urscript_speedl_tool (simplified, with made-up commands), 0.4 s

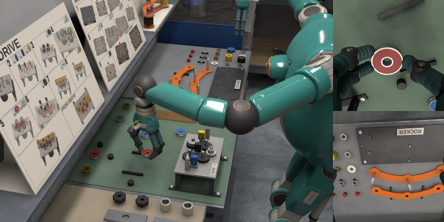R 313 666 1793, 0 100 0, -22 0 -98, 126, tips 0 -75 146, 12 74 147, -12 74 147. L -63 854 1170, 0 100 0, -80 0 60, 33, tips 0 25 145, 12 -24 146, -12 -25 146. Base. Camera 919, 0 52 86, 100 0 0

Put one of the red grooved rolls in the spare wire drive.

right: speedl(in_tool([0.000, 0.000, 0.000, 0.00, 0.00, 0.00]), a=5)
right: rq_move(0)
right: set_thumb([0.000, 0.000, 0.000])
right: set_index([0.000, 0.000, 0.000])
right: set_middle([0.000, 0.000, 0.000])
left: speedl(in_tool([-0.057, -0.183, -0.153, -0.01, 0.01, -0.02]), a=5)
left: rq_move(219)
left: set_thumb([0.000, 0.000, 0.000])
left: set_index([0.000, 0.000, 0.000])
left: set_middle([0.000, 0.004, 0.001])
set_base([0.000, 0.000, 0.000])
